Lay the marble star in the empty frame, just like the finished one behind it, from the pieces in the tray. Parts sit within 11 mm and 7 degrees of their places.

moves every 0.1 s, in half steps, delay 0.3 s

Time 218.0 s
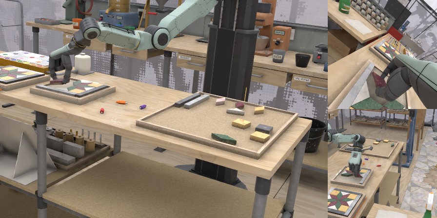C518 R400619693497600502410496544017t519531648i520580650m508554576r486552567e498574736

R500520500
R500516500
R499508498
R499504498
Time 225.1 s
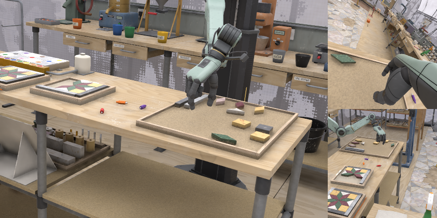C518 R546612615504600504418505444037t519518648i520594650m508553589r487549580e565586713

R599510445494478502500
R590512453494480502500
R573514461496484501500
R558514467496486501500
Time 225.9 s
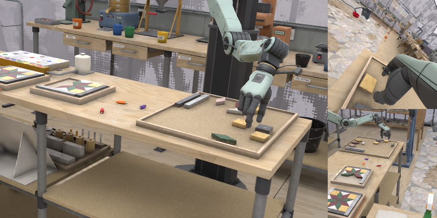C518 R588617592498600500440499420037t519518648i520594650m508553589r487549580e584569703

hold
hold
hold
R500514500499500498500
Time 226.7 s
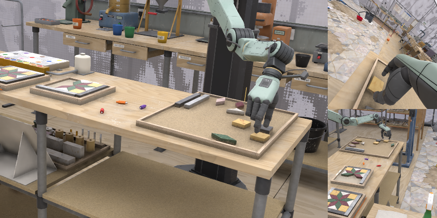C518 R592619590499600498443498418037t519518648i520594650m508553589r487549580e586565702

R500512500
R500508500
hold
hold
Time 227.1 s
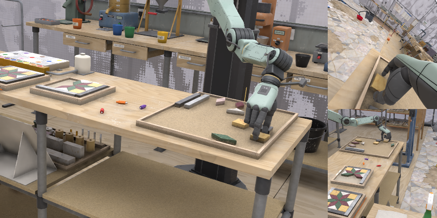C518 R592625589499600498443498418037t519518648i520594650m508553589r487549580e586565701

hold
R498500501t500505500i500497500
Rt500508500i500493500
Rt500511500i500490500
Rt500501500i500499500
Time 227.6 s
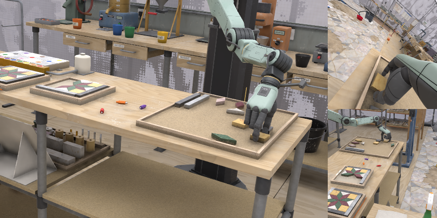C518 R592626589499600498443498418037t519518648i520594650m508553589r487549580e586565701

Rt501507499i501493499m500500498r500500498
Rt501515497i502485497m500500496r500500496
Rt501518496i502482496
Rm500500496r500500496
Rt501520496i503480496m500500496r500500497
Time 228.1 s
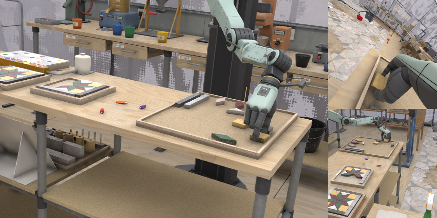C518 R592626589499600498443498418029t520523649i520590650m508553589r487549579e585565701

Rm500500496r500500497
Rm500500496r500501497
hold
R500486500m500500496r500501497
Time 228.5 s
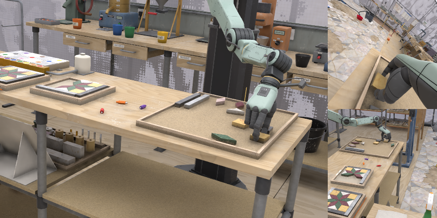C518 R592626589499600498443498418027t520524648i519588649m508553583r487549574e585565701

R500464500
R488452507m500501497r500501497
R465456520
R448466531500498500500
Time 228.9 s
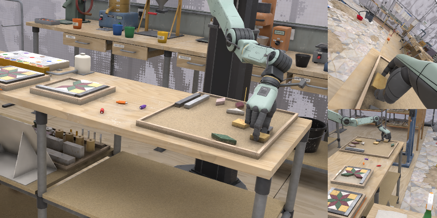C518 R592625589499600498443498418027t519524648i520588650m508553579r487550571e585565701

R431472536r500501499
R418480544
R407486550502498499500
R399490556
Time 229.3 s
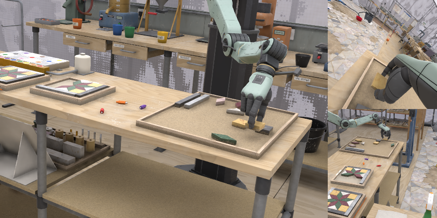C518 R585616593499600498443497418028t519524648i520588650m508554576r487551568e582573705

R392492559501498502500
R389496559501498502500
R389496559503498500500
R390498561503498500500
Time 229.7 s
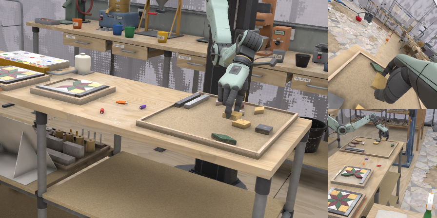C518 R566612604500600497444498417028t519524648i520588650m508554576r487552568e571586713

R390500561502496499500
R390500561
R390498558501498502500
R390498558501498502500
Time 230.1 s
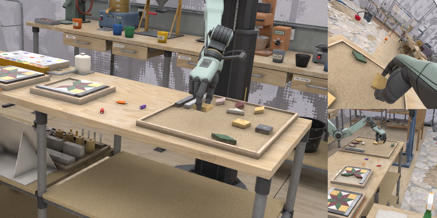C518 R541611617499600498446497416028t519524648i520588650m508554576r487552568e559595722

R392500559
R392500559501498502500
R390500561
R392498559500498500500
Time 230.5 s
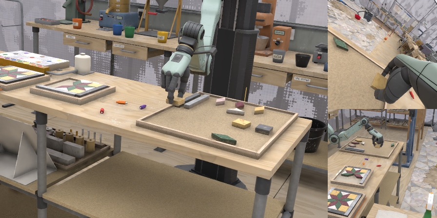C518 R520611628499600498448498415028t519524648i520588650m508554576r487552568e548600730

R393498558
R392500559501498502500
R392498559
R393498558500498500500
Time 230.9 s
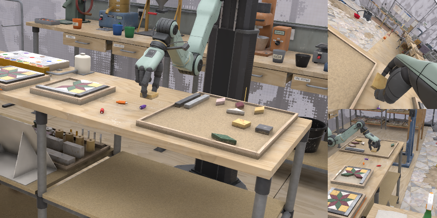C518 R493611643499600498449498414028t519524648i520588650m508554576r487552568e537602737

R392498559500498500500
R392500559
R393498558501498502500t503520496
R393498558
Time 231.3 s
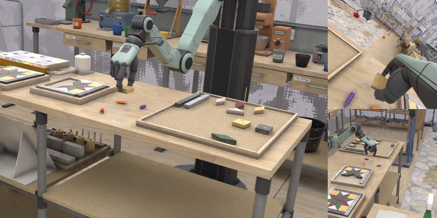C518 R469611656499600498451498413028t519524648i520588650m508554576r487552568e526600743

R392502559500498500500
R392504559500498500500
R393506558
R396508558500498503500
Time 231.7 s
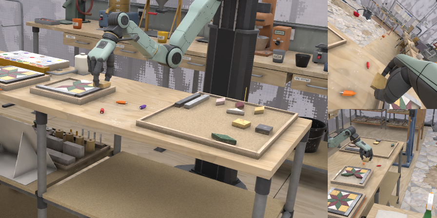C518 R444612669499600499452498412028t520524648i520588650m508554576r487552568e513596747

R399510556
R408512551500498503500
R422514543
R436516535
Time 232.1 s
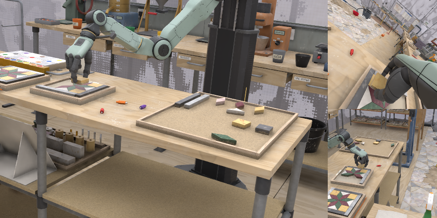C518 R421613683499600499454499411028t521524648i520588650m508554576r487552568e500588752

R448514528500500500500
R462510520
R476506511
R488504507500500503500
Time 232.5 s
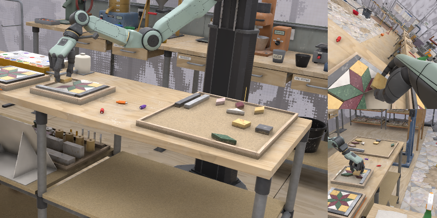C518 R402617693499600499455498411028t521524648i520588650m508554576r487552568e489579756

hold
hold
hold
hold
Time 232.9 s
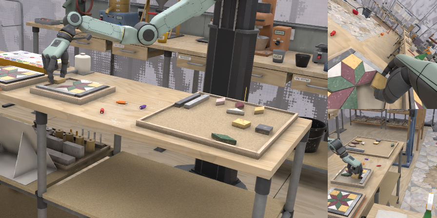C518 R396619696499600499455498411028t521524648i520588650m508554576r487552568e485574758

R500510500498496501500t500521496
R501520502
R501524502498498501500
R501522502
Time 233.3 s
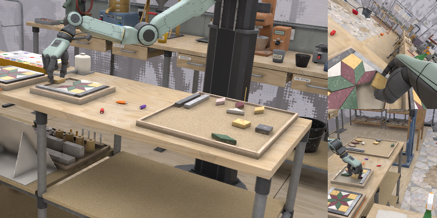C518 R396619696499600499455498411028t521524648i520588650m508554576r487552568e485575758

R502516499
R502510499
R502504499
R503502500
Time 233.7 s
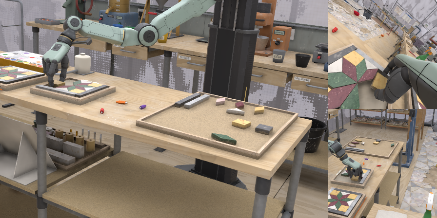C518 R396624696498600497457497410028t519525648i520588650m508554576r487552568e486576759

hold
hold
hold
Rt501510498i501490498
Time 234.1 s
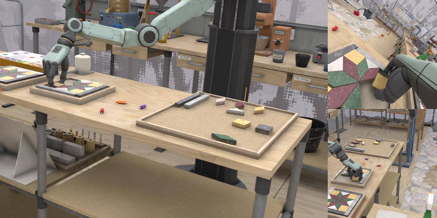C518 R396625696498600497457497410028t519525648i520588650m508554576r487552568e486576759

R500500500t500499500i500499500
Ri500501500
hold
Rt500499500i500501500
hold
Rt500497500i500502500
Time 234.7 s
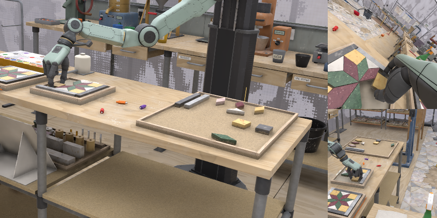C518 R397625696498600497457497410030t519523649i520590650m508554576r487552568e486576759

Ri500503500
Ri500502500m500500501r500500501
Rt500498500i500501500m500499506r500498505
R500498500496498501500i500499500m500500507r500497508
R501494502488498504500m500500507r500497508
R501492504482500509500t501500500m500500507r500499506
R502492506480502510500m500499506r500500504
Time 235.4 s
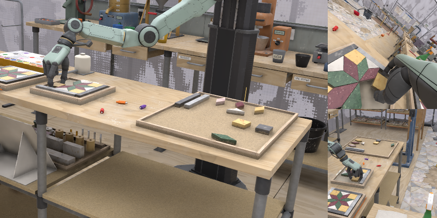C518 R397625696498600497457497410035t519520649i520593650m508553578r487551569e486576759

R501492502483500508500
R497494492487500505500
R492498486490500503500r500500501
R490500480
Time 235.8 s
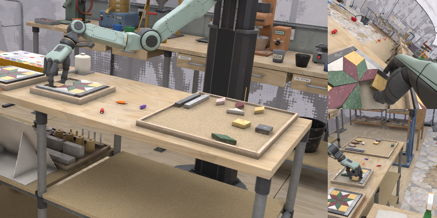C518 R397624696492599486458484411035t519519649i520593650m508553588r487548578e490582762

R490500477t500501500
R494500482
R497500490
R498498494t500502500
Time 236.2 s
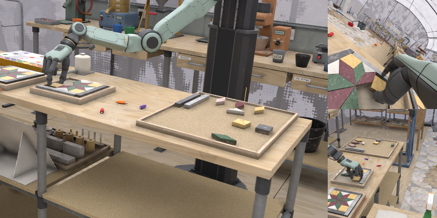C518 R395623694490597479459476412035t520518649i520593650m508552589r487548579e490583763

R499494498
R501490502
R502484503
R501478502
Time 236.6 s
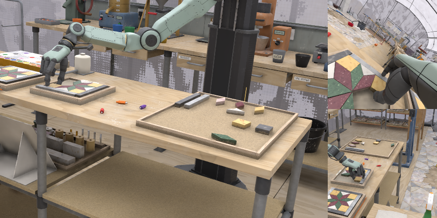C518 R394623690490597479459476412035t520518649i520593650m508552589r487548580e488580761

R500476500t500499500
R500480500m500500501
R500488500
R500494500
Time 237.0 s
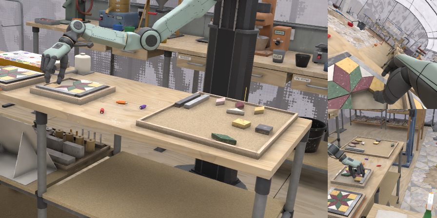C518 R394619691489597479459476412034t520520649i520593650m508552589r487548580e488581761

R500496500
hold
hold
hold
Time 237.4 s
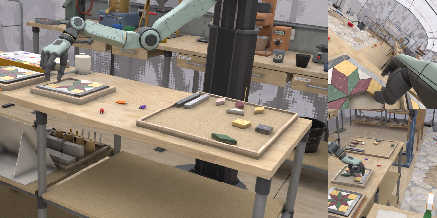C518 R394616691489597479459476412035t520519649i520593650m508552590r487548580e488580761

R520494487t500503500i500497500
R542490472502498499500t500505500i500496500
R561488458503496498500i500496500
R577486445502496496500t500499500i499500500
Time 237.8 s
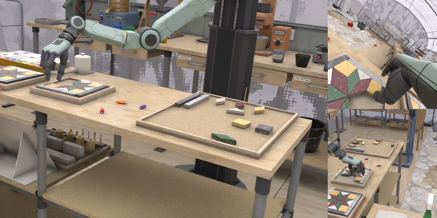C518 R394616691489597479459476412035t520519649i520593650m508552590r487548580e488580761

R590488437502496496500t500504499i500495499m500500499r500500499
R598490434502496496500t500501500i500499500m499500500r500500501
R600492432502496496500i500499500r500500501
R600494432502496493500t500508499i501492499m500500498r500500498
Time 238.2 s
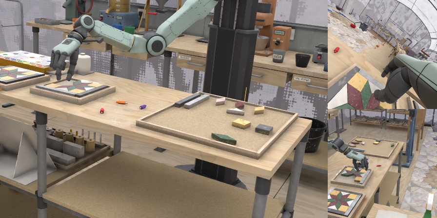C518 R409613680492598480460478411030t520522649i519589650m508552590r487548580e495586758

R600496432502494493500t499500500i500500501m500501500r500500499
R600500432503494495500t500503500i500498500
R598500431502496496500t500497501i499504501m500500502r500500501
R600500432502496496500m500500501
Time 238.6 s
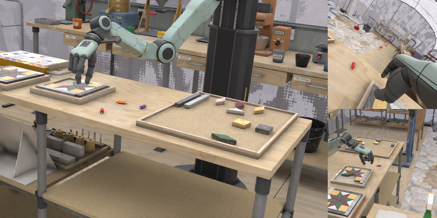C518 R432611665496598481462481409021t520528648i520584649m508552588r487548579e506593751

R601498431501496494500
R600500432501496494500
R600502432503494495500
R600500432503494495500
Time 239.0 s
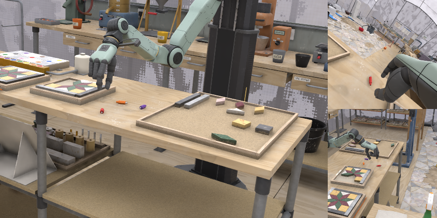C518 R454611650499599483465484408025t520526649i520587650m508552590r487548579e516596745

R598498431502496496500
R600500432502496496500
R600500432502496496500
R600500432502496496500
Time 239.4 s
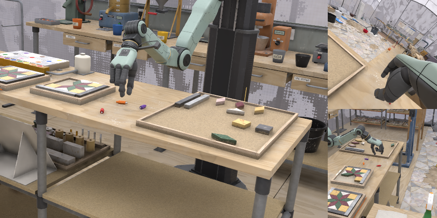C518 R477612635503599485467487406026t520525649i520587650m508553590r487548579e524596737

R598498431501496494500
R600500432501496494500
R600500432502496496500
R600502432502496496500
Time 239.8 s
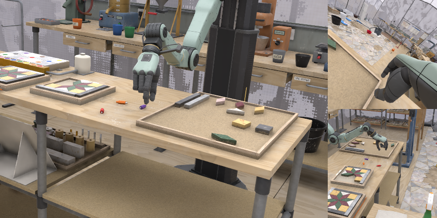C518 R499612620507599487470490405026t520525649i520587650m508553590r487548579e533594729

R600502432502496496500
R600506432502496496500
R598508434502496496500
R595510436502496496500
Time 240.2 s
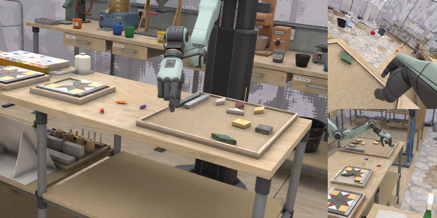C518 R521612605510599490472493404026t520525649i520587650m508553590r487548579e541589719

R586510441500498497500
R576512448499498496500
R564512455
R550512463499498498500
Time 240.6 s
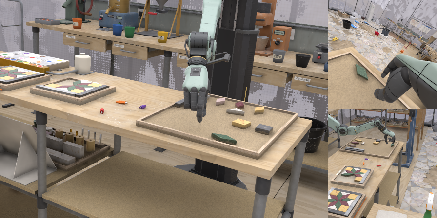C518 R543614590514599493475497403026t520525649i520587650m508553590r487548579e550580709

R536510475
R525508483499500498500
R513504490
R505502496
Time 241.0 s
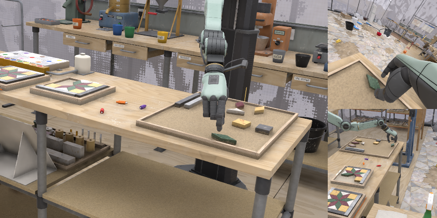C518 R557617581515599494477498403026t520525649i520587650m508553590r487548579e557569701

R500500500500498500500
hold
hold
R500500500
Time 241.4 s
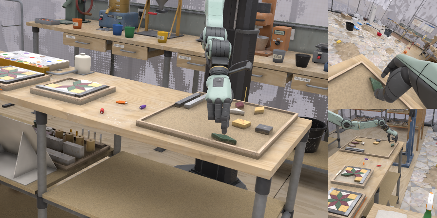C518 R560618579516598493477497403026t520525649i520587650m508553590r487548579e558566699

R500502500
R499510498
R497520500
R497526500
R498526501
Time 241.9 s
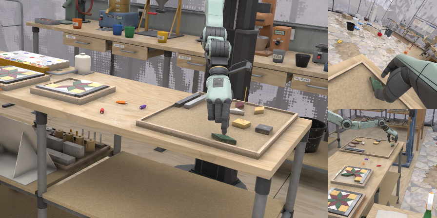C518 R560618579516598494477497403026t520525649i520587650m508553590r487548579e558566699

R499518508
R502510516
R503506513
R503506508
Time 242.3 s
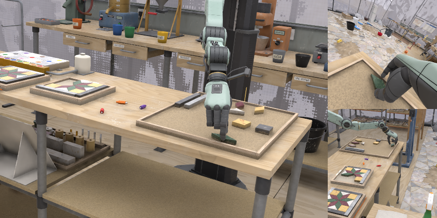C518 R559624579516598494477498403026t520525649i520587650m508553590r487548579e558566699

R501508502
R499510498i500499499
hold
R499502498
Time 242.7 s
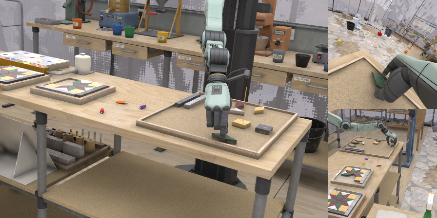C518 R560625582516598494477497403026t520525649i520588650m508553590r487548579e558570702

hold
hold
Rt500502500
Rt500506500i500496501
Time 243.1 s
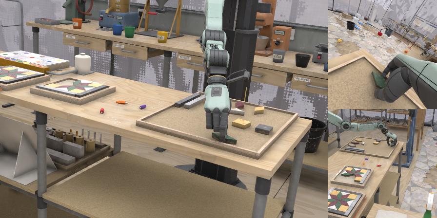C518 R559626581516598494477497403026t520525649i520587650m508553590r487548579e558569701

Rt500509500i500493501
Rt500505500i501490500
Rt500505500i500499500
Rt500505499i501494499m500500499
Rt501513497i502487497m500500496r500500497
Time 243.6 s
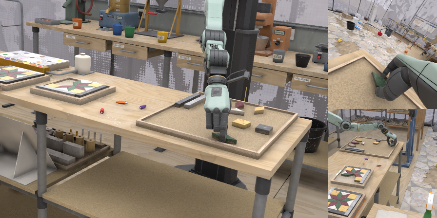C518 R559626581516598494477497403018t520531649i520583651m508553590r487548579e558569701

Rt502519494i503478494r500500496
Rt502520494i503478494m500500496
Rt502522494i503477494m500500496r500500497
Rm500500496r500500497
Rm500500496r500500497
